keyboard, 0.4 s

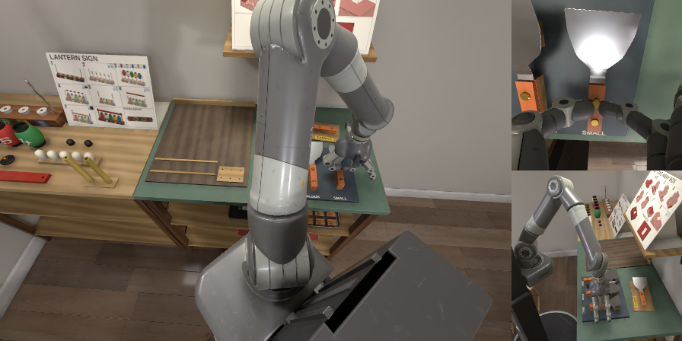R 317 710 490, 0 100 1, 100 0 -7, 4, tips 0 -15 158, 30 113 167, 0 12 160, -30 111 167. Base. Head -40 56. Camera 771, 0 83 56, 100 0 0

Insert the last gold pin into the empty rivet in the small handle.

> f4 x4 thumb 0 1 0 middle 0 -2 -1
